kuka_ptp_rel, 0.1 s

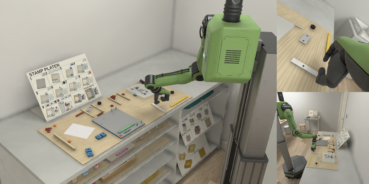R joints -3 30 73 -97 133, 279 -489 50, 0 -7 -100, -74 -67 4, 10, tips 18 29 106, 18 65 108, 6 43 74, -10 41 66. Torso joints 900. Base. Camera 337 1202 1067, 4 -87 -49, -100 -6 2

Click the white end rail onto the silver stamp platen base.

PTP_REL {A1 0.73, A2 -0.32, A3 -1.52, A4 0.79, A5 -0.11}
GRIP(9.4)
